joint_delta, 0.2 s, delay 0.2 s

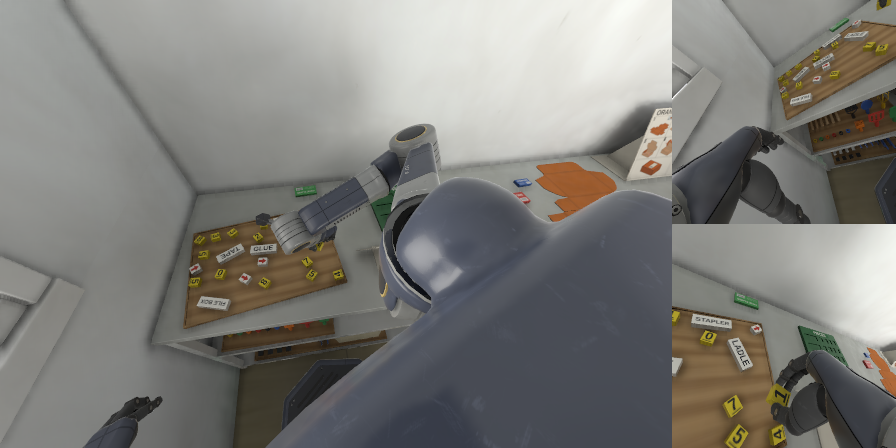R joints 54 80 -116 118 44 -101 141, 377 -285 139, 0 1 -100, 35 -94 -1, 21, tips 16 30 124, 24 66 125, 6 65 125, -10 41 57, -22 41 52. L joints 23 -27 5 142 28 -88 -40, 280 210 153, 0 0 -100, -94 33 0, 96, tips 15 12 123, 21 -106 124, 4 -106 125, -13 -107 122, -28 -104 102. Torso joints 632. Base. Head -47 52. Camera 84 -56 706, 42 -45 -79, -73 -69 0

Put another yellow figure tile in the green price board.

R711547453514484572477485t501520493i499490497m500490496r499502498l500500500 L500496499496499507497500 T502 B500500500 E500500
